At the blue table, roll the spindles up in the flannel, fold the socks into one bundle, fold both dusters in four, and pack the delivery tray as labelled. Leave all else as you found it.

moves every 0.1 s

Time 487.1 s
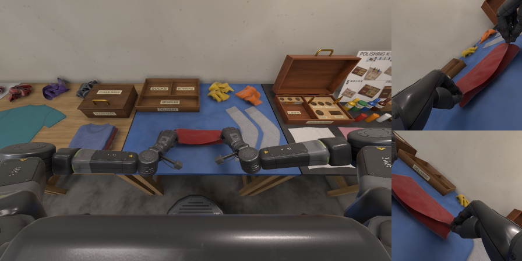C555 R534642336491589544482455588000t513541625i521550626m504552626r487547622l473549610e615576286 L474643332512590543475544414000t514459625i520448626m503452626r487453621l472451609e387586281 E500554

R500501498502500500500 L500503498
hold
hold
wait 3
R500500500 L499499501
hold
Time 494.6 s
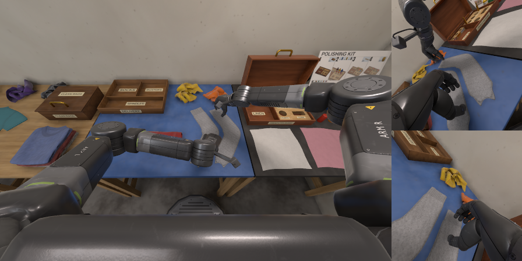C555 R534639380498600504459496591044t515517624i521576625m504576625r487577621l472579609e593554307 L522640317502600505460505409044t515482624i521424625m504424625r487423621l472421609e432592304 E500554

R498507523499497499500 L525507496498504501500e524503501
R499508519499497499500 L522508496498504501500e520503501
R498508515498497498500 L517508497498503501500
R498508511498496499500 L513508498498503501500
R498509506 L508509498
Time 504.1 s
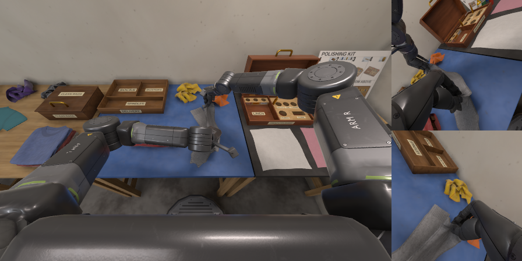C555 R515633387500600500453500588000t514539625i520552626m504551625r487548622l472549609e575551313 L517632319499600500453499412000t514462625i518448626m504449626r487453622l473451610e427588305 E500554

R482513499 L481515499
R483514499 L483516499500499499500e484503493
R486516499 L487517498
R489517499e490522500 L489518499
R492517499 L492518499
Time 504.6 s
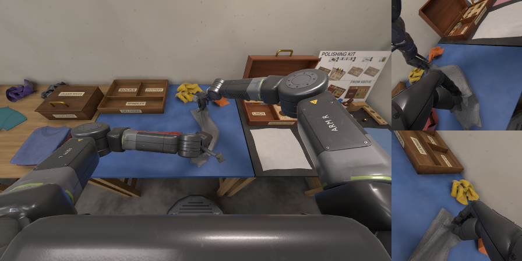C555 R508640387501600500453501588000t514539625i520552626m504551625r487548622l472549609e568558315 L511640319501600499454500411000t514462625i518448626m504449626r487453622l473451610e419591301 E500554

R494517499 L493517499
R495514499 L495514499
R496511498 L496511499
R498508499 L498509499
R499508499 L499508499
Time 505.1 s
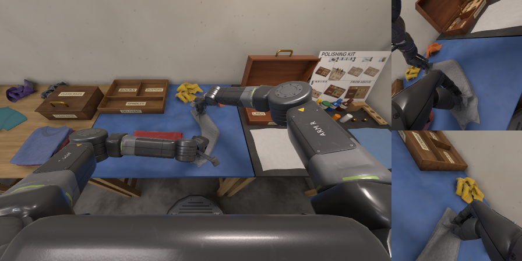C555 R505649387501600500453501588000t514539625i520552626m504551625r487548622l472549609e564565314 L507649319501600500454500411000t514462625i518448626m504449626r487453622l473451610e416594298 E500554

R499506499 L499506500
R499504499 L499504500
L500502499
hold
hold
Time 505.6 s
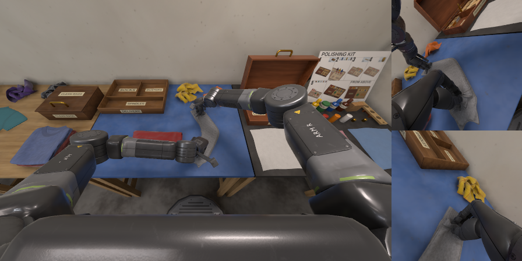C555 R505651387501600500453500588000t514539625i520552626m504551625r487548622l472549609e563567314 L507652319501600500454500411000t514462625i518448626m504449626r487453622l473451610e416595297 E500554

hold
hold
hold
R501499499 L501499499
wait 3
Rt502520492i500489496m500497498r500502500l499502501 L500500498t503478491i501513495m500505497r500498500l499499500
R500500500t501504497i501503500m500508500r500507500l498511502 Lt502490496i502503499m500497499r500493500l498493501
R499501501t500485500i501517500m500516500r498524501l499522501 L500501497t501504499i502491501m500490500r499486500l499485500
R498500501t500477500i499521499m501520500r499526501l501526499 L499500497t501510499i502492499m500487500r500485500l500487500
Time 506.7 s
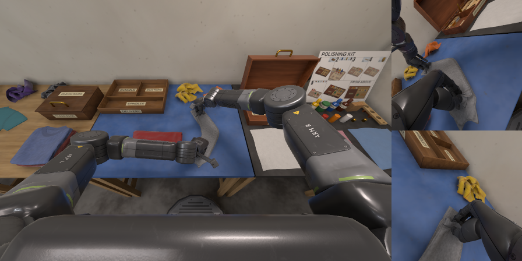C555 R505652388501600500453500588012t515534624i521560626m504561625r486562622l470564611e562567314 L507652318501600500454500411003t514461624i520444626m504443625r487444622l471441610e416595297 E500554

R499499501t501476500i499521499m500514500r501520500l502518498 L498500496t501512500i501490498m500488500l501491499
R499499502t500488500m500512500l501510499 L498499496i501489498m500492500r501494500l501494499
R499499502i500505500r501504499l501503499 L499499497t500503500i500493500m500497500
R499498501m500504500 L499499498i500498501
R498499501t500501500 L499500498m500501500
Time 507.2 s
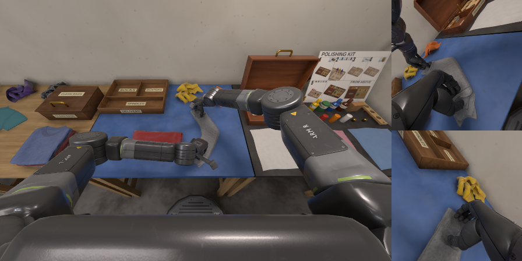C555 R504652389501600500453500588045t515517625i521577626m504576625r487577622l473578609e561568314 L506652317501600500454500411023t515472624i521434625m504434625r488435622l473433609e415595296 E500554

R498499502i500499500 Lt500495500i500499500r500503500l500502500
R499499502 L500500499t501491498i500501499m500502499l500503500
R499499502 Lt501489497i500502499m500502499
R499500501 Lt500493498
R499500501 L500500499t500498500i500501500m500501500
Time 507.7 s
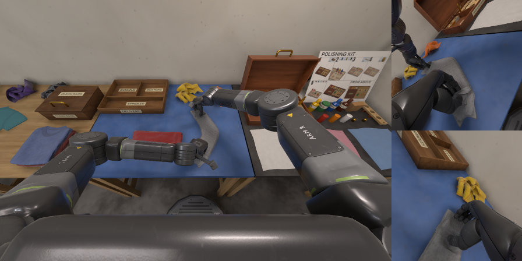C555 R503652391501600500453500588044t515517625i521576626m504576625r487577622l473578609e559570314 L506652317501600500454500411011t516461622i521436624m504436624r488438622l472436609e415596296 E500554

R499500501
R499501501 L500500499r500501500l500501500
Lt500502500i500499500
R500501499 Lt500503501
Lt500504501r500501500
hold
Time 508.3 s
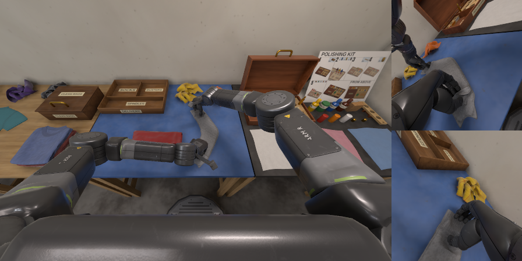C555 R503652391501600500453501588044t515517625i521576626m504576625r487577622l473578609e557571314 L506652317501600500454500411015t516465623i521435625m504436624r488439622l472437609e415596296 E500554

Li500499501m500500501
Rt501502500 Lt500502501
L500500499i500498501
R501498499i501501500 L500499499t500503500i500497500m500498500r500498500l500499501
R501493499 L500497499t500510500i500492500m500492500r500491501l500491501
R502488498500500501500 L500496500t500517500i500488500m500487500r500487500l499486501
R502486498 L500495500t500518500i500488500m500486500r500483500l500487500
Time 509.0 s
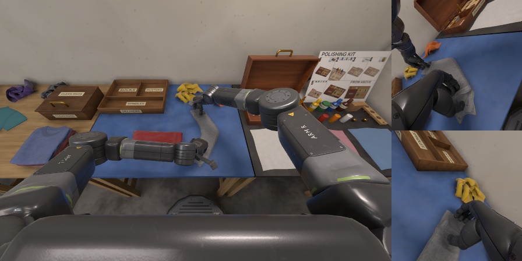C555 R503650391500600500453500588043t515518625i522577626m504576625r487577622l473578609e559569314 L506651317501600500454500411037t515478624i521425625m504427625r488430622l472426610e415595296 E500554

R502486498t500499500i499500500 L500495499m500490500r500487499l500488499
R503487497 L500496498
R506487495 L500497498500501501500r500497500
R511487493500499500500
R519487489500498500500 L500499499500500500500
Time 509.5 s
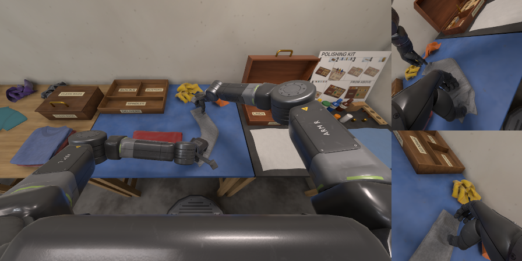C555 R507643389500600500452500588044t515517625i521577626m504576625r487577622l473578609e566563314 L506650317500600500453499412052t515487624i521420625m504420625r488419622l472417609e415595297 E500554

R527487483500497500500e535482496
R534487478500497501500e541479493
R540488475 L499499498
R542489473500498500500
R543490471500497500500 L499499498
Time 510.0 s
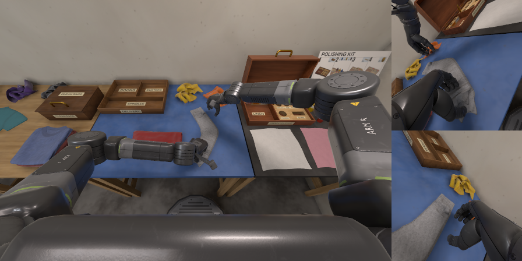C555 R526637377499600501448499585044t515517625i521577626m504576625r487577622l473578609e588554309 L505650317500600500453500412052t515487624i521420625m504420625r488419622l472417609e414595296 E500554

R542492471 L499499499
R540495472499498500500 L498499499
R536497473499497500500e533490477
R532498474 L499500499
R530499475500498499500 L499501499
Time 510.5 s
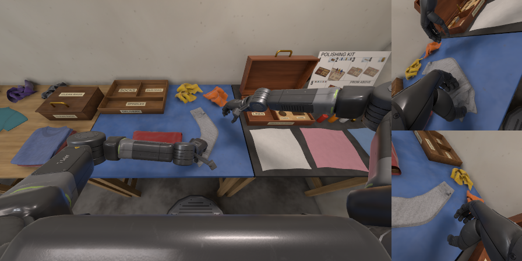C555 R545636365499600500445499583044t515517625i521577626m504576625r487577622l473578609e608550297 L505651317500600500453500412052t515487624i521420625m504420625r488419622l472417609e414595296 E500554

R529500474 L499503499
R528500474499499500500 L499503499
R528499473499498500500e526505470 L498504499
R520499479 L499503499
R509499489 L499501499
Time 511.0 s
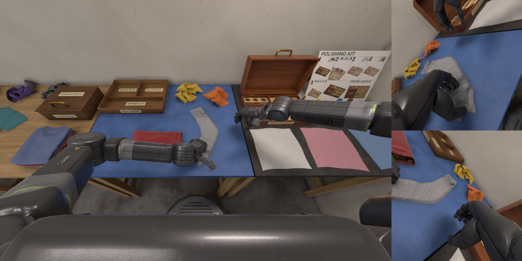C555 R560636351499600500442500582044t515517625i521577626m504576625r487577622l473578609e621550283 L505652317500600500453500412053t515487624i521420625m504420625r488419622l472417609e413596296 E500554

hold
R498499500
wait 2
Li500499501
hold
Lm500500501
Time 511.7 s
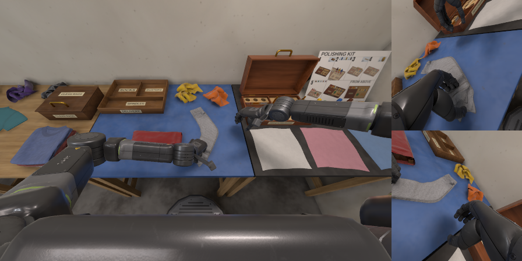C555 R560636351499600500442500582044t515517625i521577626m504576625r487577622l473578609e622550282 L505652317500600500453500412053t515487624i521420626m504420625r488419622l472417609e413596296 E500554

hold
hold
L499501499502500499500
L499503498504500498500i500499499
L498503498504500498500m499500500
hold
